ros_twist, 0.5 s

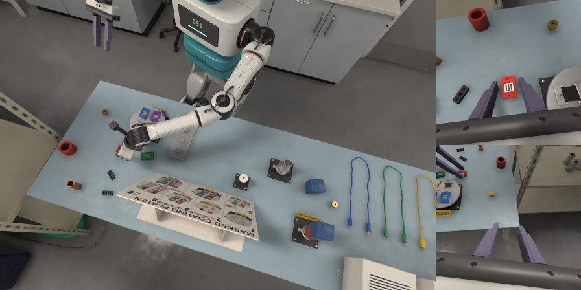R 412 -318 191, 56 10 -82, 17 -99 0, 44. L 674 9 17, 22 -53 -82, -92 -39 0, 50. Base. Camera 730 529 910, -34 -22 -92, -62 78 4

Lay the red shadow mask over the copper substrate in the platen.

right_twist: {linear: {x: 0.000, y: 0.000, z: 0.000}, angular: {x: 0.00, y: 0.00, z: 0.00}}
right_gripper: {position: 0.044}
left_twist: {linear: {x: 0.000, y: 0.000, z: 0.000}, angular: {x: 0.00, y: 0.00, z: 0.00}}
left_gripper: {position: 0.014}
cmd_vel: {linear: {x: 0.000, y: 0.000}, angular: {z: 0.000}}
